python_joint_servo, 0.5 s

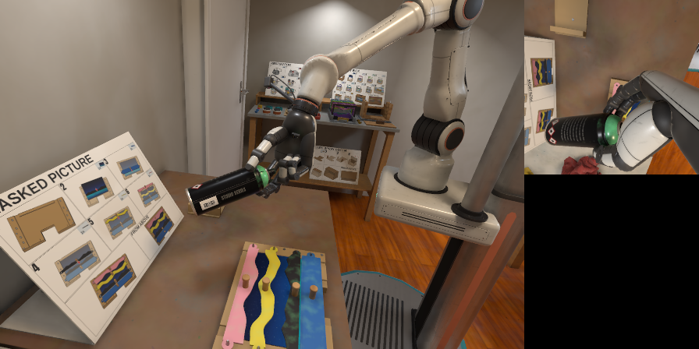R joints -46 10 111 12 41 120, 458 508 232, 20 89 -41, -3 -42 -91, 56, tips 22 20 177, 35 99 178, 9 96 178, -14 60 80, -31 60 73. Torso joints 530. Base. Camera 219 1039 519, 35 -83 -43, -90 -42 7
arm.servo_j([-0.799, 0.176, 1.939, 0.210, 0.708, 2.095])
arm.gripper.move(0.056)
arm.move_thumb(0.022, 0.020, 0.177)
arm.move_index(0.035, 0.099, 0.178)
arm.move_middle(0.009, 0.096, 0.178)
arm.move_ring(-0.014, 0.060, 0.080)
arm.move_little(-0.031, 0.060, 0.073)
torso.move(0.530)
base.move(0.000, 0.000, 0.000)

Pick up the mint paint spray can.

arm.servo_j([-0.803, 0.171, 1.943, 0.210, 0.698, 2.091])
arm.gripper.move(0.042)
arm.move_thumb(0.023, 0.050, 0.172)
arm.move_index(0.032, 0.082, 0.174)
arm.move_middle(0.008, 0.083, 0.173)
arm.move_ring(-0.014, 0.059, 0.084)
arm.move_little(-0.031, 0.060, 0.072)
